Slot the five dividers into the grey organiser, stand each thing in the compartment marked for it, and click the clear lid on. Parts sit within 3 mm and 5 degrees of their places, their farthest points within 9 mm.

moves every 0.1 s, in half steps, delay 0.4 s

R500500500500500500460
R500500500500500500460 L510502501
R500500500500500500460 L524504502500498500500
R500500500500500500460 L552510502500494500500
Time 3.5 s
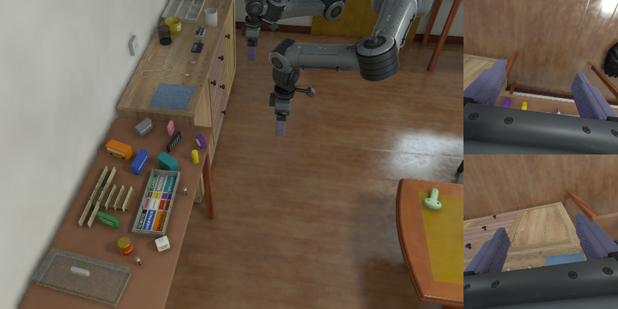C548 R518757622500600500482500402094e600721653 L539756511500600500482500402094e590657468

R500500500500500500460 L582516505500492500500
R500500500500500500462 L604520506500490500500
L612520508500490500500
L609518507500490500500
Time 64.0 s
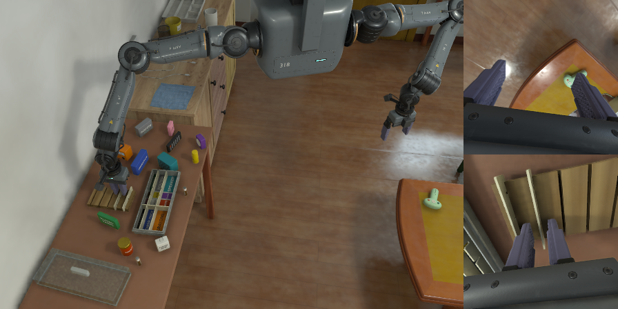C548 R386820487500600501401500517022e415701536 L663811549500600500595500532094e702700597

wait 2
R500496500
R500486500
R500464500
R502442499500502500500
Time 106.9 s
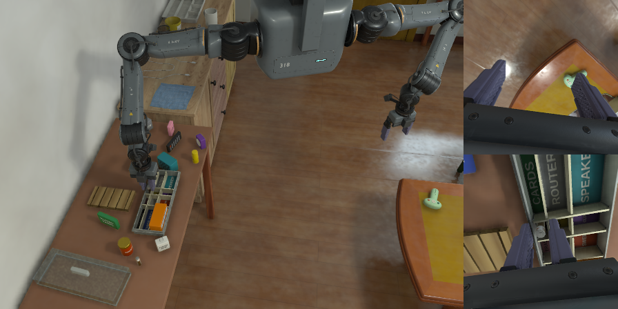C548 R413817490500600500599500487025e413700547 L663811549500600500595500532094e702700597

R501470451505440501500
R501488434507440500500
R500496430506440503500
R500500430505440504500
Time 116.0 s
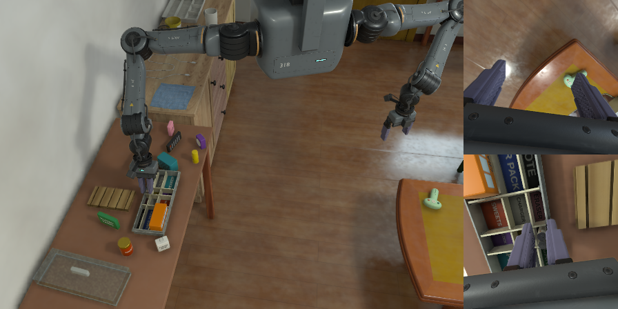C548 R412816485497597476401500513025e413704562 L663811549500600500595500532094e702700597

R498464501503506501500
R501446495504516500526
R511442468506532499500e498502478
R522450438510544497500e497504432
R532470409511548496500e501498383
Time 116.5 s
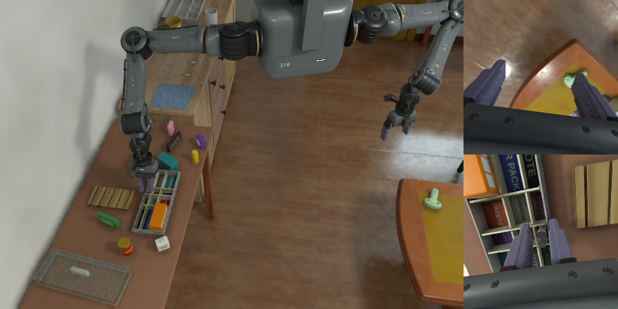C548 R412815485497597476401500513025e413704563 L663811549500600500595500532094e702700597

R539490393511550496500
R542500391510550494500
R542500391509552492500
R542500391509552492500
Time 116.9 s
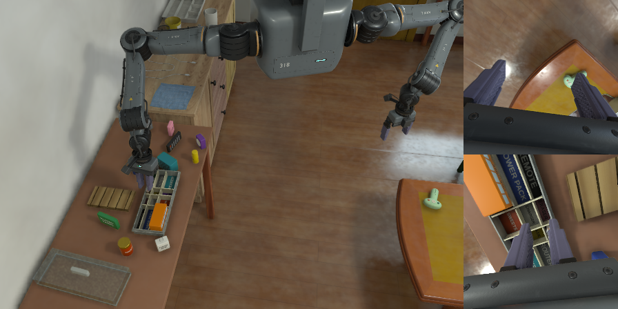C548 R415803479494598482406500535025e413704558 L663811549500600500595500532094e702700597

R542502391509550492500e568494364
R539510400507548491500
R533520418504542491500
R519526454501526495500
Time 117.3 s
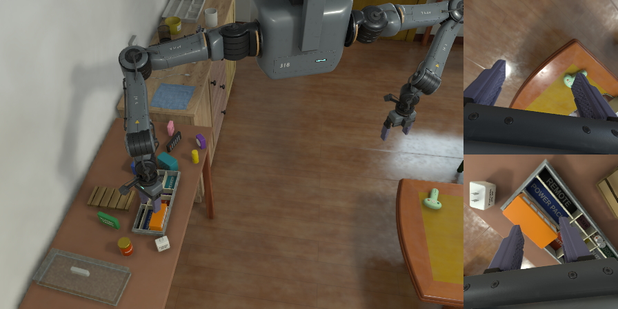C548 R423802455494600493427500568051e418702526 L663811549500600500595500532094e702700597

R506524483
hold
R498504501500500500500
hold
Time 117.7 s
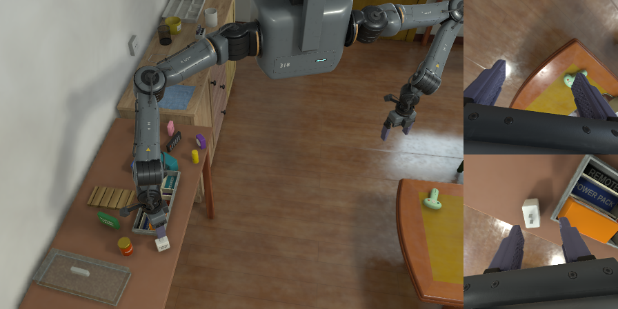C548 R432804433500600500456500590051e434703500 L663811549500600500595500532094e702700597

hold
hold
R498508501
R500518500
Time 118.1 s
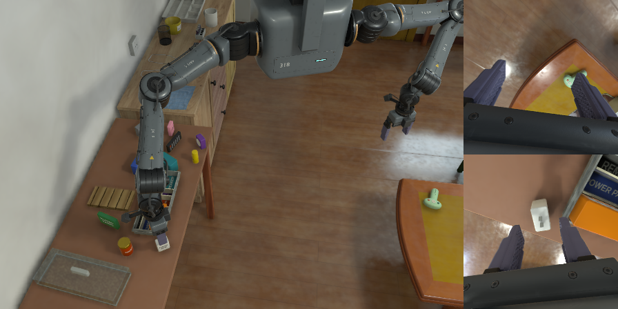C548 R432807431500600500460500591051e436705497 L663811549500600500595500532094e702700597

R500534500
R500544500
R501538502
R500524500501500502471
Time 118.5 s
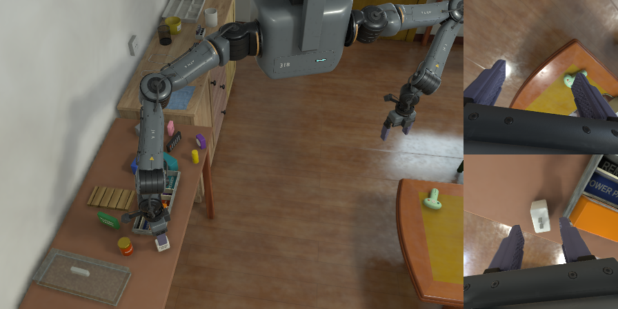C548 R432809431500600500460500591051e436705497 L663811549500600500595500532094e702700597

R499514498
R500508500
hold
hold
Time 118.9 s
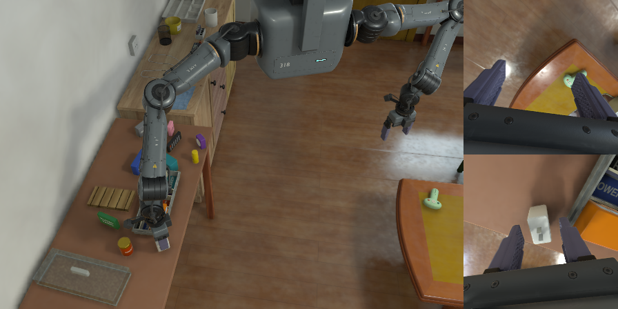C548 R432817431500600500460500591051e439709495 L663811549500600500595500532094e702700597

hold
hold
hold
R499496498
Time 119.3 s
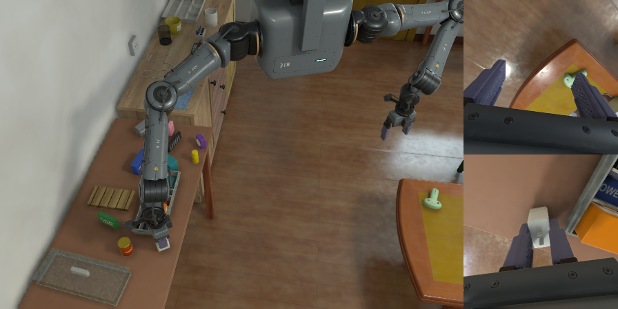C548 R432818431500600501460499591026e440711494 L663811549500600500595500532094e702700597

R500488500
R500472500
R500452500500498500500
R498430504500484500500
R495418515500470500500
R485434549500456500500
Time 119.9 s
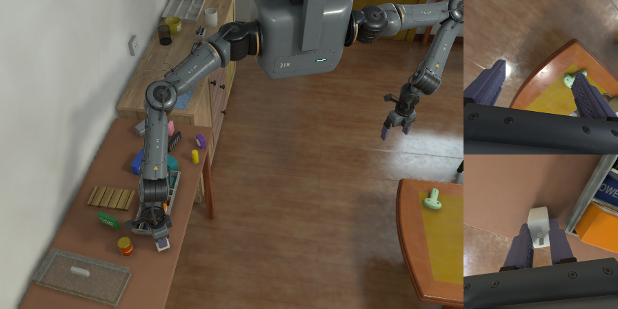C548 R432817431500600500459499591026e439710495 L663811549500600500595500532094e702700597

R476462582502446499500e437472579
R470486602502444499500e439484594
R470498606502442499500
R468502607502442499500
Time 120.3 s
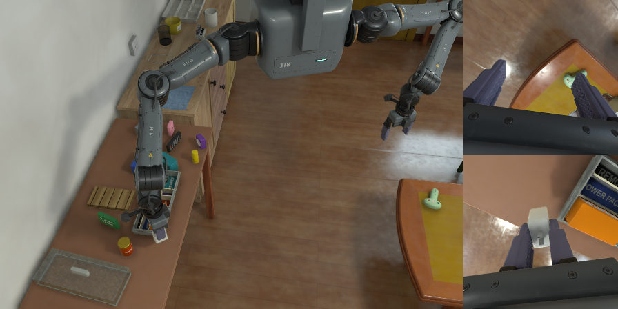C548 R432803432499600500449500586026e434703500 L663811549500600500595500532094e702700597

R467502605501444497500
R469502597499446498500
R472506586500450500500
R483512554501468502500
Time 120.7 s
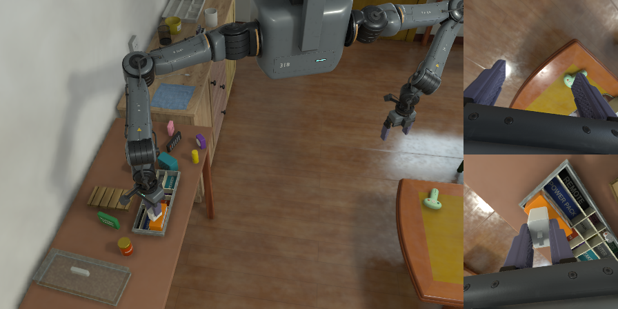C548 R426798453499600500418499557026e420699520 L663811549500600500595500532094e702700597

R493516520500486500500
R499512503
hold
hold
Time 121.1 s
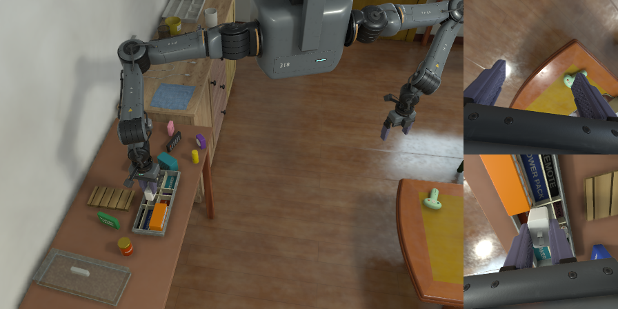C548 R419798475500600499402500519026e414703543 L663811549500600500595500532094e702700597

hold
hold
R501508497
R501518497
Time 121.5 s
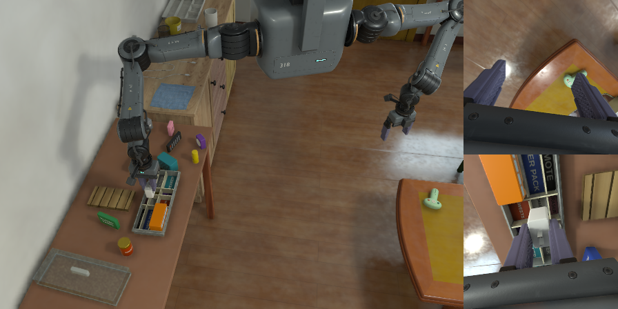C548 R418801477500600500401500513026e414703545 L663811549500600500595500532094e702700597

R501532497
R499544498501500502500
R500544500
R500538500500500500500
R500532500
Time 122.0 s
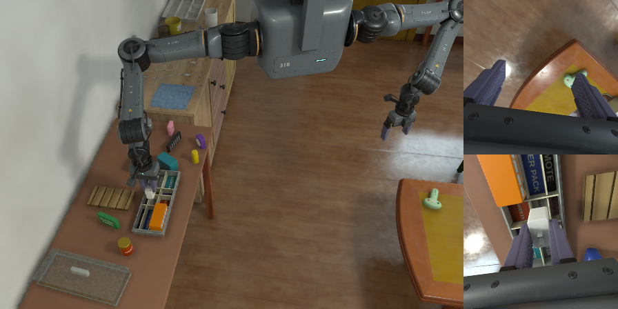C548 R419803477500600500401500513026e414703544 L663811549500600500595500532094e702700597

R500530500
R500522500
R501512502
R500504500
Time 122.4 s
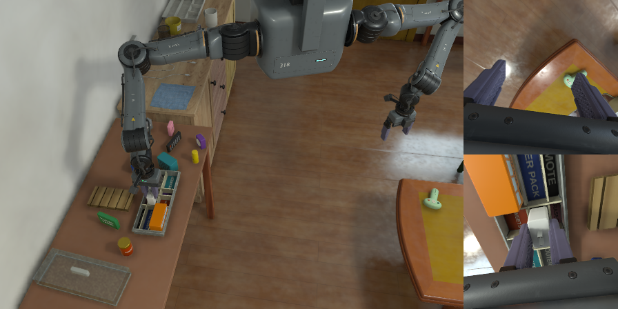C548 R419812477500600500401499513026e415703539 L663811549500600500595500532094e702700597

hold
hold
R500500500
R500500500500500500514
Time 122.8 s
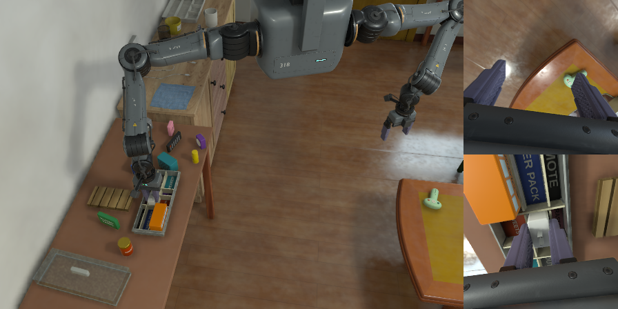C548 R419817477500600500401500513026e415703536 L663811549500600500595500532094e702700597

hold
hold
hold
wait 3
R500494500
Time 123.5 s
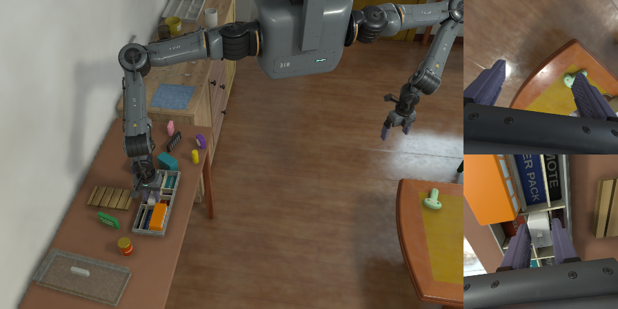C548 R419817477500600500401500513038e415703536 L663811549500600500595500532094e702700597

R500486500
R500470500
R500454500
R498436501500510500500
R496430498500522500500
R479446489500538500500
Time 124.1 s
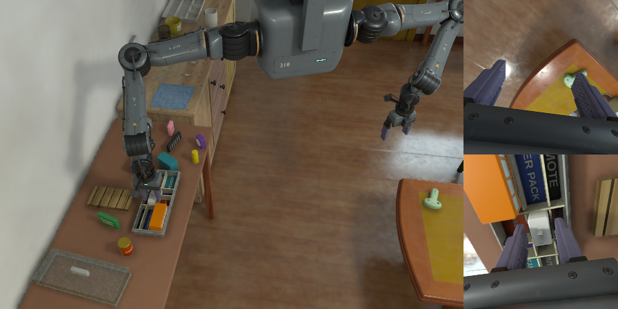C548 R419816477500600500401500513040e415703537 L663811549500600500595500532094e702700597

R462468479502552499500
R451486473502558499500
R448496471500560500500
R446500472500560500500
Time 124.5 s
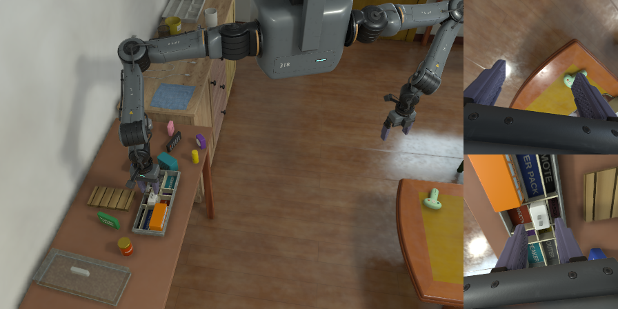C548 R418803477500600500402500521040e414703543 L663811549500600500595500532094e702700597

R445500470500560500500
R445500470499560503500
R444500473499560503500
R444500473500558500500
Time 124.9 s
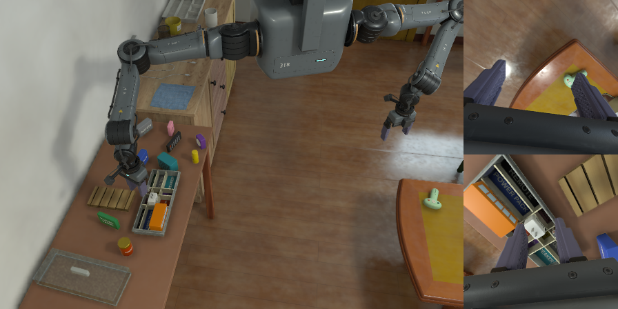C548 R408798471500600500420500560040e414702539 L663811549500600500595500532094e702700597

R445500470500558500500
R445500470500560500500
R446504472501560502500
R455514475499558503500
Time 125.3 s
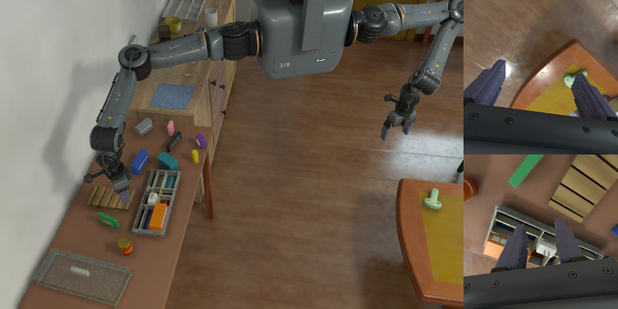C548 R396798465500600500456500590040e417702530 L663811549500600500595500532094e702700597

R465526481498558501500e537530441
R476534491500554500500e536534451
R490536494501546502500
R495532499501526502500
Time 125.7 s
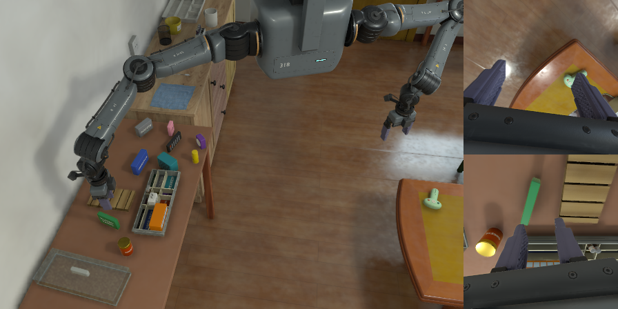C548 R383799459501600500500500600040e423704515 L663811549500600500595500532094e702700597

R497522499500508500500
R500510500
hold
R498500501
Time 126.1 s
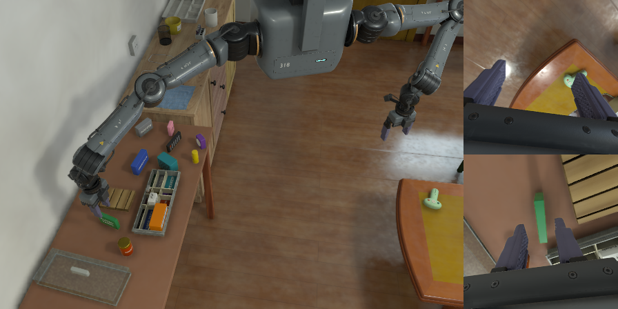C548 R379806456500600500540500592040e430711505 L663811549500600500595500532094e702700597

hold
hold
hold
R506504499
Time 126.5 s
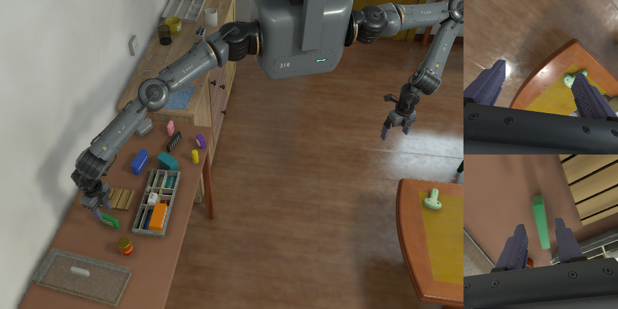C548 R378809456500600500543500590040e432714504 L663811549500600500595500532094e702700597

R511508496
R510520497
R508532498
R506530499498500501500
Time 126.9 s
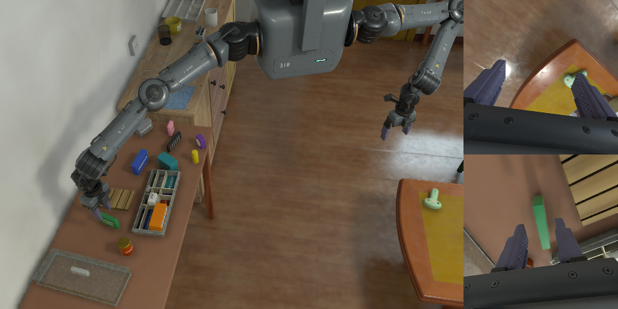C548 R378809456500600500543500590040e432714503 L663811549500600500595500532094e702700597

R502520499499500503471
R497510499
R502508499
R500504500
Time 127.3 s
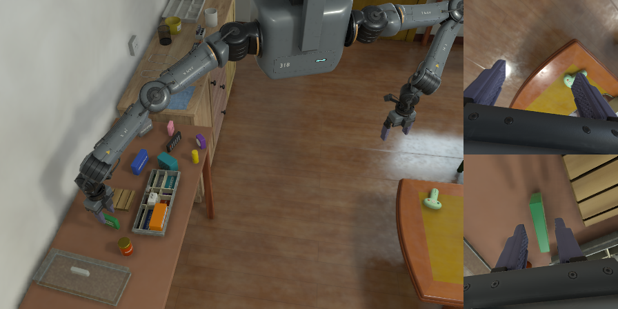C548 R381814455500600500543500590040e433716503 L663811549500600500595500532094e702700597

hold
hold
hold
hold
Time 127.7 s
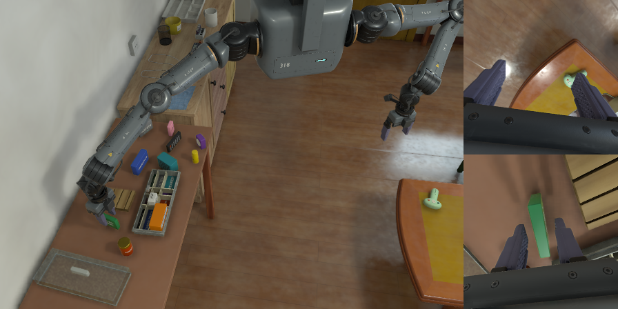C548 R381816455499600500543500590034e433718503 L663811549500600500595500532094e702700597

hold
R500496500
R500488500
R500472500
R500454500499504498500
R501430502499516498500
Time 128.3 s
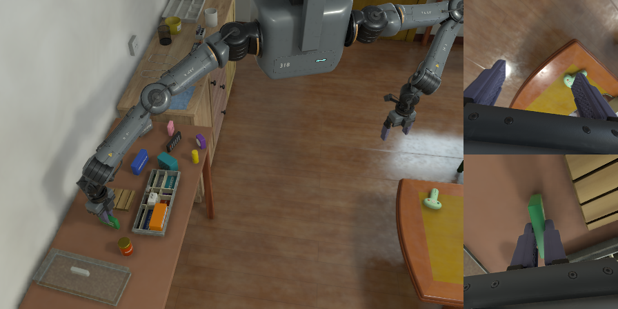C548 R381816455499600500543500590014e433718503 L663811549500600500595500532094e702700597

R508420509502528499500
R522438533502538499500
R539462554502544499500
R546478570500548500500
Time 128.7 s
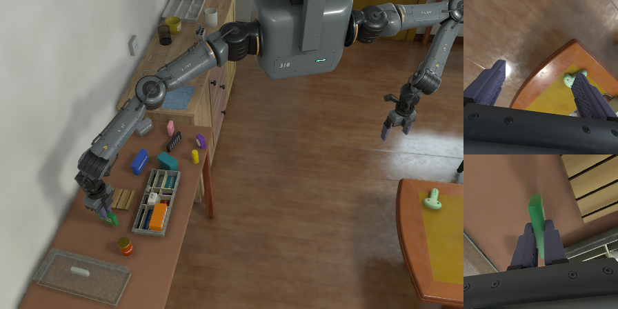C548 R381809455499600499546501589014e430713506 L663811549500600500595500532094e702700597

R556490579499554498500
R564500588499558498500
R566504591501558497500
R566502591501558497500
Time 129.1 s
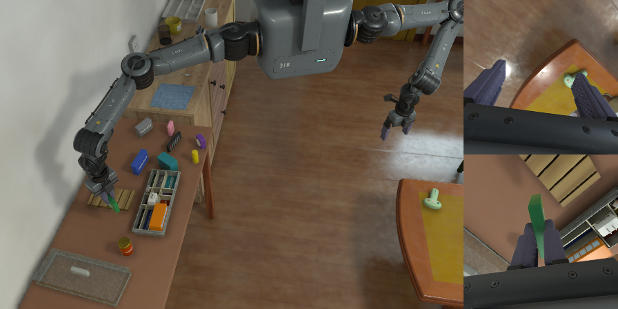C548 R386796464499600500570501571014e420703522 L663811549500600500595500532094e702700597

R563502591501558497500
R562504589501556497500
R558506582501554497500
R545510560502542499500
